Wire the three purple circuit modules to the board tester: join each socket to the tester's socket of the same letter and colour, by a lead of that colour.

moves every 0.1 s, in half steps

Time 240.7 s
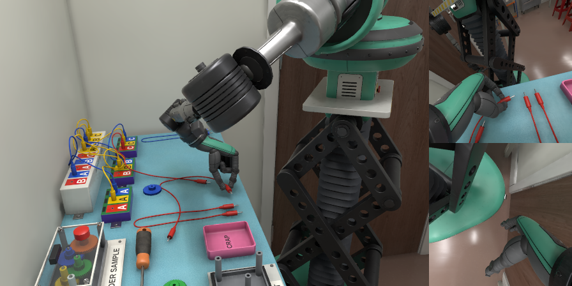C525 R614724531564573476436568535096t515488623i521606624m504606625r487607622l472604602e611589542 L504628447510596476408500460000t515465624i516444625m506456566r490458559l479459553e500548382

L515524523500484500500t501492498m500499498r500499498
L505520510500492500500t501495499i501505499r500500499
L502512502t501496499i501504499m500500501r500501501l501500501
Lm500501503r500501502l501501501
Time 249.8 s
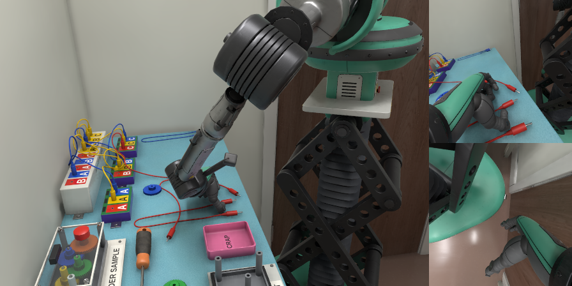C525 R614724530564573476436568535096t515488623i521606624m504606625r487607622l472604602e611589542 L499634439542588522516517403031t516485608i516423608m506456574r490460566l479461560e512532365

L502508494488500497500t501496497i501504499
L502506494488500499500t501496499i501505500
L502506494488500499500t500495500i500505501
L502506494488500499500t500496500i500505500
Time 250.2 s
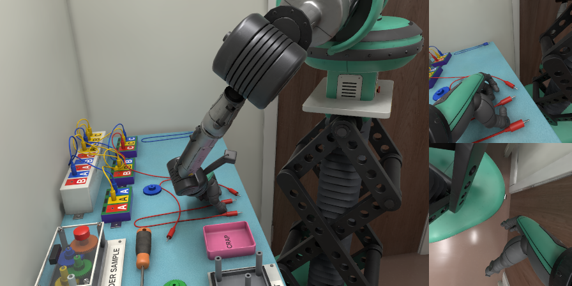C525 R614724531564573476436568535096t515488623i521606624m504606625r487607622l472604602e611589542 L500636438543589515517508402022t516479606i517429608m506456574r490460566l479461560e512532365

L501506492488500497500t500497500i500505500
L501504492488500497500t501498500i501505500
L502504494490500499500i501505500
L502502496494500500500t501497500i501505500
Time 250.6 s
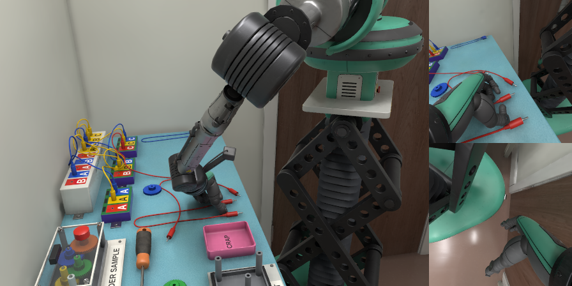C525 R614724531564573476436568535096t515488623i521606624m504606625r487607622l472604602e611589542 L500637436544589508517500401016t517476606i518435608m506456574r490460566l479461560e512532365

Lt500497500i500505500
Lt500496500i500505500
Lt500496500i500505500
Lt500496500i501505500
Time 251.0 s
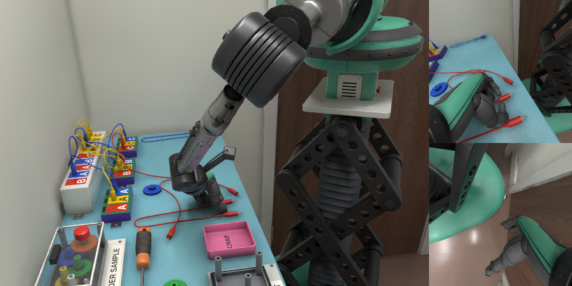C525 R614724530564573476436568535096t515488623i521606624m504606625r487607622l472604602e611589542 L500637436544589508517500401008t517471606i518441608m506456574r490460566l479461560e512532365

Lt500496500i501505500
Lt500496500i501505500
Lt500496500i500505500
Lt500499500i500501499
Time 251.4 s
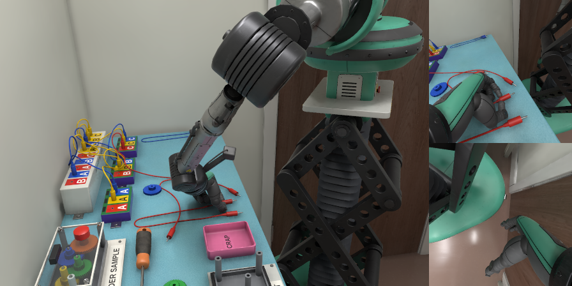C525 R614724530564573476436568535096t515488623i521606624m504606625r487607622l472604602e611589542 L500637436544589508517500401002t517468607i519445609m506456574r490460566l479461560e512532365

Lt500497498i500503497m500500498r500500498l500500498
Lt500495497i501505496m500500497r500500497l501500497
Lt501498498i501503498m500500497r500500497
Lt500499499m500500497r500500497l501499497
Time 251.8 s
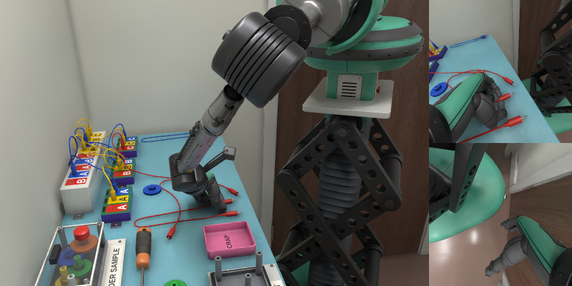C525 R614724530564573476436568535096t515488623i521606624m504606625r487607622l472604602e611589542 L500637436544589508517500401001t518466606i519444608m506456571r490460563l479461557e512532365

Li501504498m500500497r500500497
L500500500m500500497r500500497l500500498
Lm500500497r500500497l500500498
Lm500500497l500500498
hold
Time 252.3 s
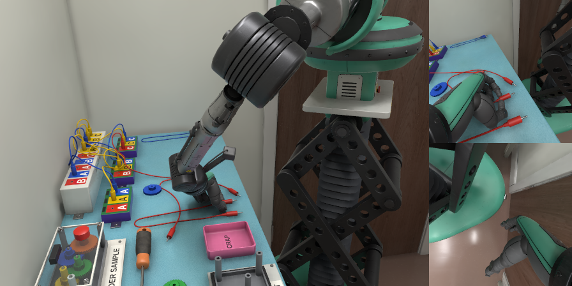C525 R614724531564573476436568535096t515488623i521606624m504606625r487607622l472604602e611589542 L500637436544589508517500401001t518467606i519445608m506456566r490460559l479460553e512532365

Lm500500497r500499498l500499499
Lt500498499i500505497l500499499
Lm500499498l500499499
Li501505497r499499499l500499499
Lm500499499l500499499
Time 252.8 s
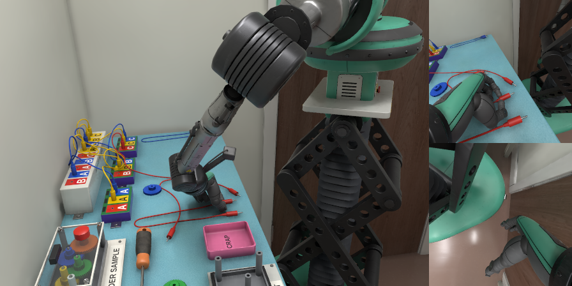C525 R614724531564573476436568535096t515488623i521606624m504606625r487607622l472604602e611589542 L500637436544589508517500401002t518466606i519445608m506455563r490458557l478458551e512532365

Lr500499499
Lr500499499
hold
Li501504498
Lt500500499i500501499
Lt500501500i500499500
Lt500502500i500499500
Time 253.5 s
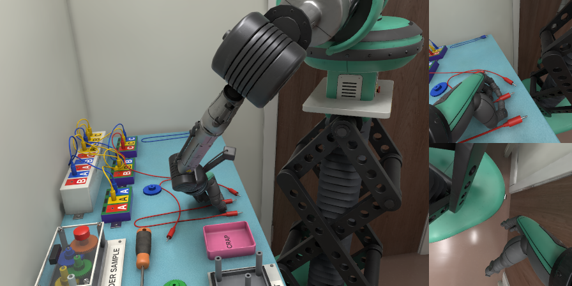C525 R614724530564573476436568535096t515488623i521606624m504606625r487607622l472604602e611589542 L500637436544589508517500401003t518467606i519443608m506455563r490458556l478458551e512532365

Lt500502500i500498500
Lt500503500i500498500
hold
Lt500501500
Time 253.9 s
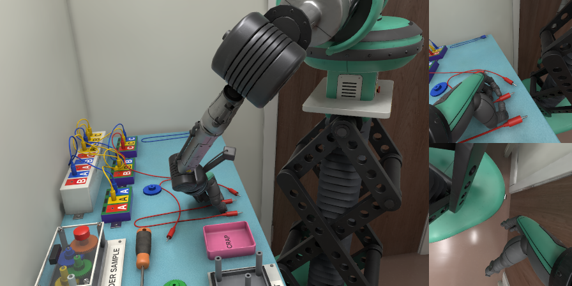C525 R614724530564573476436568535096t515488623i521606624m504606625r487607622l472604602e611589542 L500637436544589508517500401007t518470606i519442608m506455563r490458556l478458551e512532365

Lt500498500
L500502500
L502504500
hold
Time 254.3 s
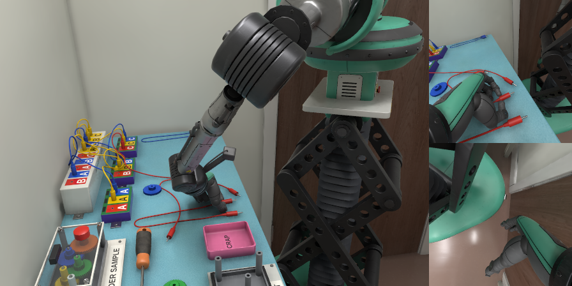C525 R614724531564573476436568535096t515488623i521606624m504606625r487607622l472604602e611589542 L500637436544589508517500401005t518468606i519442608m506455563r490458556l478458551e512532365

Li499499500
hold
hold
Lt500500501
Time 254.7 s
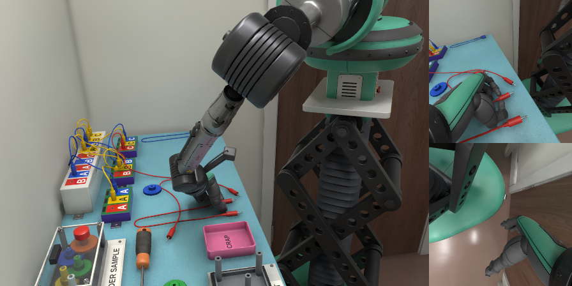C525 R614724531564573476436568535096t515488623i521606624m504606625r487607622l472604602e611589542 L500637436544589508517500401005t518468605i518441607m506455563r490458556l478458551e512532365

Lt500498501i500501501m500502511r500502510l501503508
Lt499496501i500504501
Lt499496501
Lt499500500i500500499
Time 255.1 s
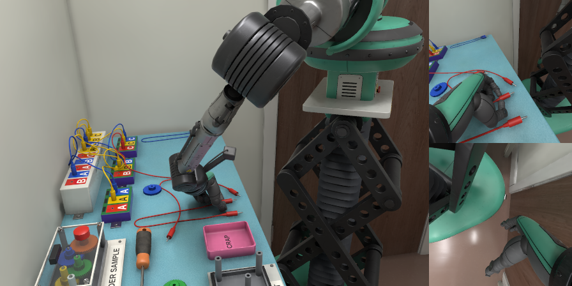C525 R614724531564573476436568535096t515488623i521606624m504606625r487607622l472604602e611589542 L500637436544589508517500401001t518466607i518443608m507457574r490460566l479461559e512532365

Lt500497498i501502498m500500499r500500499l500499500
Lt500495497i501505497m500500497r500500497l500500498
Lt500494497i501506497l501500497
Lt500494498m500500497r500500497l501499497
